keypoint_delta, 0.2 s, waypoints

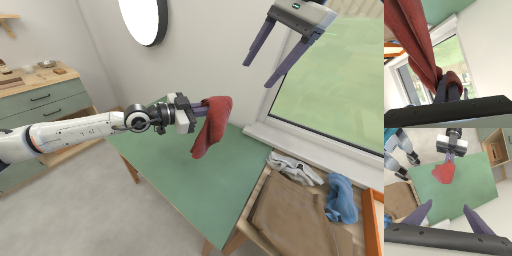R 198 147 422, -29 95 15, -36 -25 90, 100. L 96 246 387, 92 11 38, -36 -18 92, 4. Base. Head 0 41. Camera 629, 0 66 75, 100 0 0

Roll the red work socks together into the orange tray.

R500500500 L502501498504507492500501500 B500500500
